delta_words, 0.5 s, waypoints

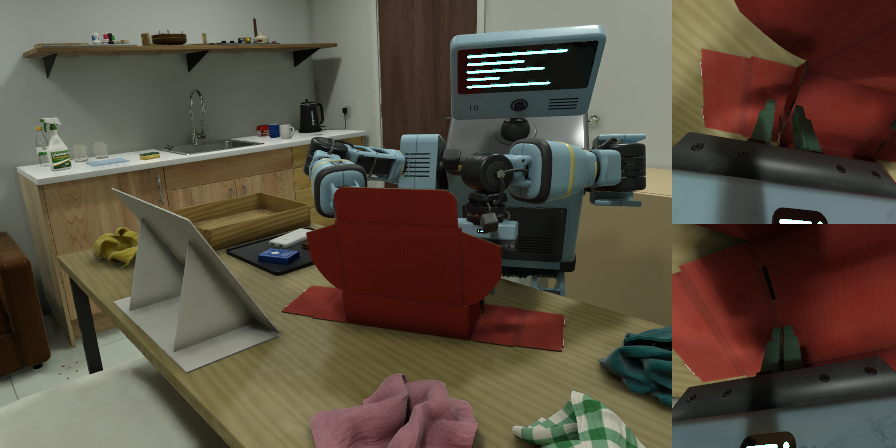R 21 460 1012, 0 100 1, 90 1 -44, 2. L 247 386 901, -5 99 -10, -92 0 40, 24. Base. Camera 475, -2 27 96, 100 6 0

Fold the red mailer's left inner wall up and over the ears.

R left 1 down 8 tipaway 0 close 2 L right 77 up 8 near 20 tipaway 2 tipright 1 close 24 B500500500
